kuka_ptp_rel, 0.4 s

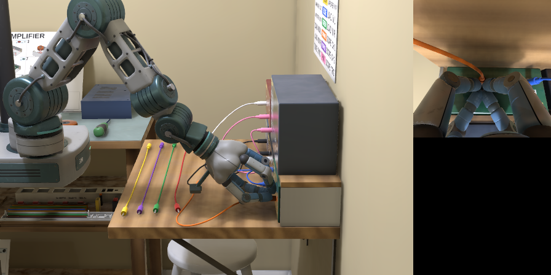R joints 71 -50 34 118 -19 -21 -67, 648 -257 49, 80 1 -61, 41 72 55, 5, tips 0 -15 155, 14 0 155, 0 10 152, -10 0 152. Torso joints 552. Base. Camera 566 -1697 604, -4 96 -29, 100 3 -2

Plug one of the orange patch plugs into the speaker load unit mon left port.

PTP_REL {A1 1.19, A2 -0.80, A3 -2.98, A4 2.70, A5 -0.29, A6 0.34, A7 -0.26}
GRIP(33.1)
SET_thumb({thumb_x 0.0, thumb_y -7.7, thumb_z 2.3})
SET_index({index_x 12.1, index_y 0.0, index_z 4.0})
SET_middle({middle_x 0.0, middle_y 11.1, middle_z 4.1})
SET_ring({ring_x -11.9, ring_y 0.0, ring_z 4.6})
